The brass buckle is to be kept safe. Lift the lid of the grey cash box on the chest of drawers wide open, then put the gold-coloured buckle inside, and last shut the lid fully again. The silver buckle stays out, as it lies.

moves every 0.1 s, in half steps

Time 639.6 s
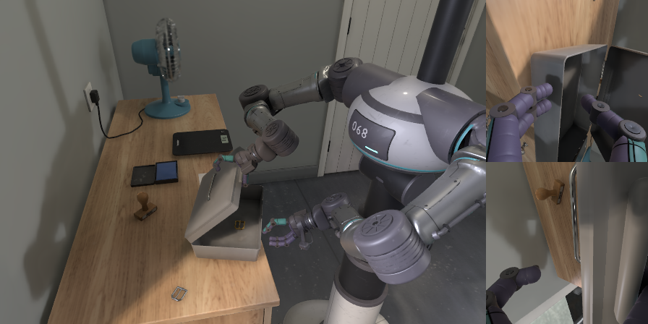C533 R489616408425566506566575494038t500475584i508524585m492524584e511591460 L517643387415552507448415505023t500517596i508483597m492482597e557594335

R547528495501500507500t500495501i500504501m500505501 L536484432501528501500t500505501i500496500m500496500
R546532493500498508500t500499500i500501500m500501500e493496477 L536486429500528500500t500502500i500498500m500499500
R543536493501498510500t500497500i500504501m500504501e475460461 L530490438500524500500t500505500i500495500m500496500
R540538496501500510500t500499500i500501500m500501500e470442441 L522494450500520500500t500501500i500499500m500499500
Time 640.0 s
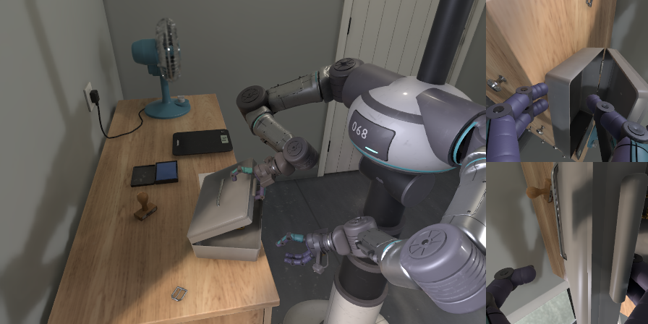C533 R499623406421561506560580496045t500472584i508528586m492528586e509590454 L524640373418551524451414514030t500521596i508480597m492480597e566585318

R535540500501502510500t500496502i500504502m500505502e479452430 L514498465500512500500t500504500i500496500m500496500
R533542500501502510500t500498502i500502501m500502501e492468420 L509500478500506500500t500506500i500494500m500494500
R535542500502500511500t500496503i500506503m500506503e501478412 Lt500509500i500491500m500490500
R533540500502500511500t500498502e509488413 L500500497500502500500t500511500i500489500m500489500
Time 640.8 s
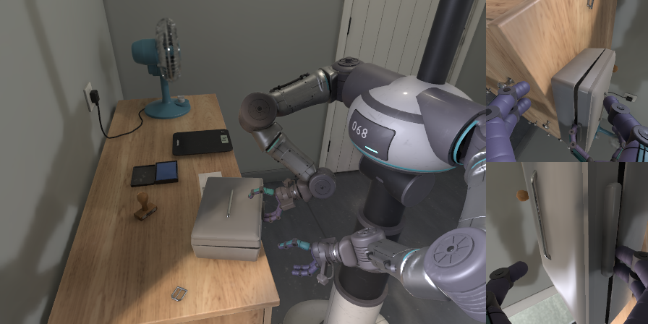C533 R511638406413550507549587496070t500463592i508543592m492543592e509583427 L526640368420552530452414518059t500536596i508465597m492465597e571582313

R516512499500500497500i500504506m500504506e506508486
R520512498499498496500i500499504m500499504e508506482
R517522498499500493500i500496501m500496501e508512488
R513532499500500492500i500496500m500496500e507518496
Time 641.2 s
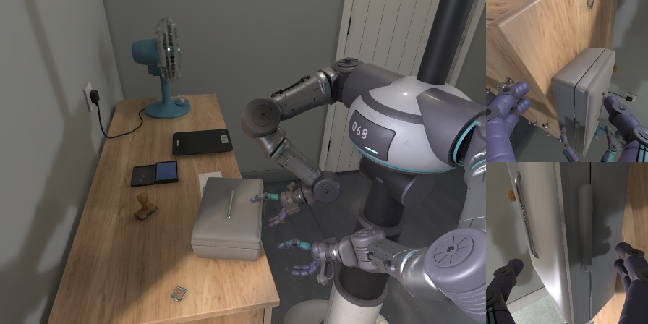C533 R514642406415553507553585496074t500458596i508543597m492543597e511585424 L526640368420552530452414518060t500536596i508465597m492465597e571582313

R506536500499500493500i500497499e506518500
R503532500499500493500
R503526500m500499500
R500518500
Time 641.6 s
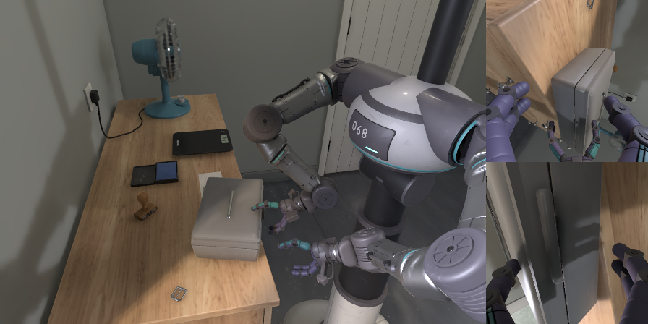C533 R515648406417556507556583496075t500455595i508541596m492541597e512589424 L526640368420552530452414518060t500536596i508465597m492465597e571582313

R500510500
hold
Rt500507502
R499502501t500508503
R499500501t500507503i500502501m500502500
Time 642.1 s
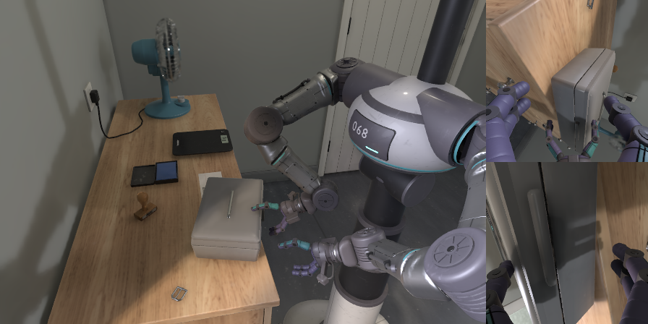C533 R515649406417556507555583496078t500452594i508541596m492541597e513590423 L526640368420552530452414518060t500536596i508465597m492465597e571582313

R504490499t500508503i500502500
R512480495i500502500m500502500
R519476488t500505502i500503500m500503500
R525478480t500500501i500502500m500502500
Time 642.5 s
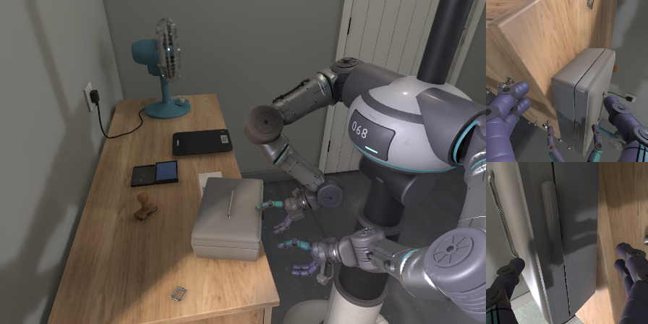C533 R518645404417556507556583496074t500459597i508545597m492545597e513589422 L526640368420552530452414518060t500536596i508465597m492465597e571582313

R525482474t500493499i500504500m500504500e513498472
R525486474t500495499i500501500m500501500e517490460
R524488476t500493499i500504500m500503500e514486462
R519490480e515492470
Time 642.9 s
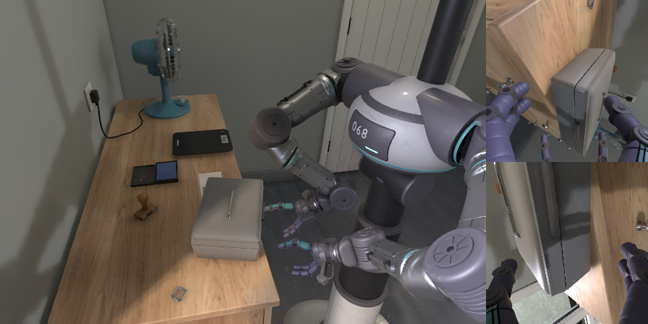C533 R523642398418556507556583496083t500451596i508549597m492548597e516587415 L526640368420552530452414518060t500536596i508465597m492465597e571582313

R510494488i500502500m500502500
hold
hold
hold
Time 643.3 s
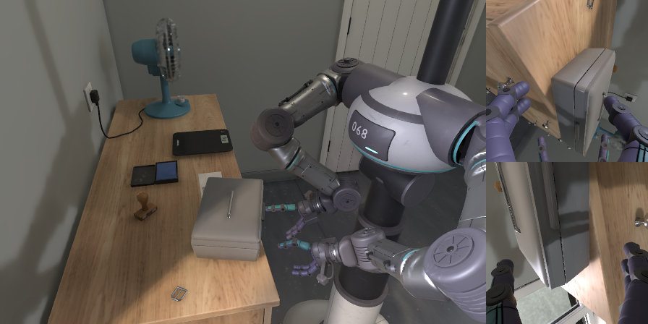C533 R524642397418556507556583496083t500450596i508550596m492549597e517587413 L526640368420552530452414518060t500536596i508465597m492465597e571582313

hold
hold
R501498501
hold
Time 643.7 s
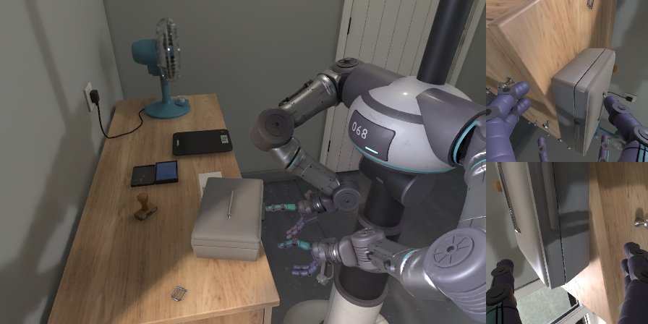C533 R524642397418556507556583496083t500450596i508550597m492549597e517587413 L526640368420552530452414518060t500536596i508465597m492465597e571582313

hold
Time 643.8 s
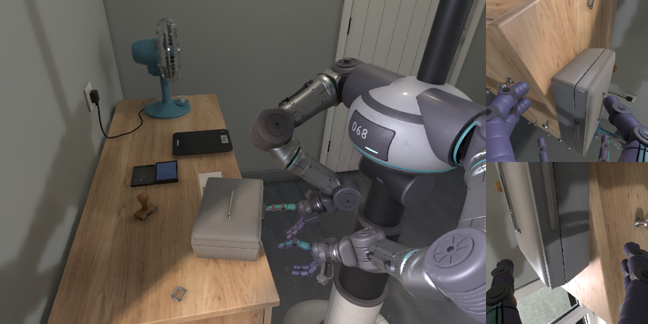C533 R524642397418556507556583496083t500450596i508550597m492549597e517587413 L526640368420552530452414518060t500536596i508465597m492465597e571582313

R500500500
done
